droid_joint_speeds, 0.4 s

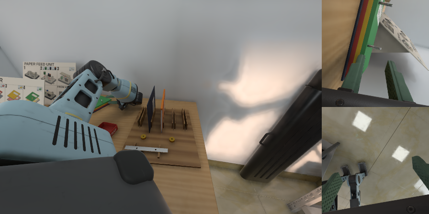R joints 10 127 32 104 123 -85 31, 471 -372 186, 0 0 -100, 0 -100 0, 110. L joints -19 115 -2 72 -115 99 48, 268 812 52, -72 69 -13, -9 9 99, 33. Torso joints 287. Base. Head 56 33. Camera 200 74 408, 47 70 -54, 83 -56 0

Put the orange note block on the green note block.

[0.00, 0.00, 0.00, 0.00, 0.00, 0.00, 0.00, 0.00, 0.00, 0.01, 0.01, 0.03, 0.01, 0.02, 0.02, 0.70, 0.000, 0.000, 0.000, 0.000, 0.00, 0.00]
